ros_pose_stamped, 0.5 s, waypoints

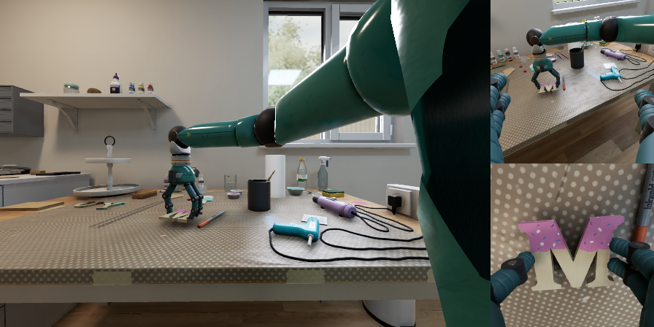R 658 -293 35, -1 -1 -100, -90 -44 1, 76, tips 0 -48 145, 12 45 146, -12 45 146. L 395 55 305, 31 -93 -19, -95 -29 -14, 126, tips 0 75 145, 12 -74 147, -12 -74 147. Camera 154 -64 193, 70 -71 -1, -71 -70 0
right_pose: {position: {x: 0.6579, y: -0.2926, z: 0.0354}, orientation: {x: 0.848, y: -0.531, z: -0.001, w: 0.005}}
right_gripper: {position: 0.0758}
right_thumb: {thumb_x: 0.0000, thumb_y: -0.0480, thumb_z: 0.1455}
right_index: {index_x: 0.0115, index_y: 0.0452, index_z: 0.1464}
right_middle: {middle_x: -0.0115, middle_y: 0.0447, middle_z: 0.1465}
left_pose: {position: {x: 0.3947, y: 0.0545, z: 0.3046}, orientation: {x: 0.591, y: -0.494, z: 0.542, w: 0.336}}
left_gripper: {position: 0.1261}
left_thumb: {thumb_x: 0.0000, thumb_y: 0.0752, thumb_z: 0.1454}
left_index: {index_x: 0.0115, index_y: -0.0741, index_z: 0.1465}
left_middle: {middle_x: -0.0115, middle_y: -0.0741, middle_z: 0.1465}

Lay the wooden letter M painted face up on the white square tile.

right_pose: {position: {x: 0.5664, y: -0.3089, z: 0.0659}, orientation: {x: 0.649, y: -0.761, z: -0.005, w: 0.002}}
right_gripper: {position: 0.0610}
right_thumb: {thumb_x: 0.0000, thumb_y: -0.0375, thumb_z: 0.1454}
right_index: {index_x: 0.0115, index_y: 0.0377, index_z: 0.1464}
right_middle: {middle_x: -0.0115, middle_y: 0.0372, middle_z: 0.1465}
left_pose: {position: {x: 0.3950, y: 0.0544, z: 0.3042}, orientation: {x: 0.591, y: -0.494, z: 0.542, w: 0.336}}
